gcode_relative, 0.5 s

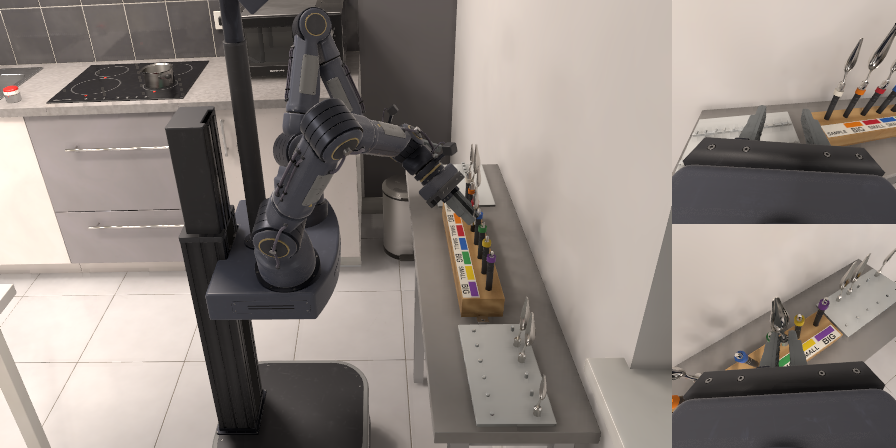R 491 -169 168, 66 -39 -64, -51 -86 1, 13. L 444 224 143, 95 -24 -22, -25 -97 0, 50. Base. Camera 288 -1411 916, -7 85 -52, 100 5 -5

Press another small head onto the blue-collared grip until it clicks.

T1 G91 G1 X25.1 Y62.8 Z1.7 A0.0 B0.0 C0.0 S0.0
T2 G91 G1 X0.1 Y0.6 Z-0.2
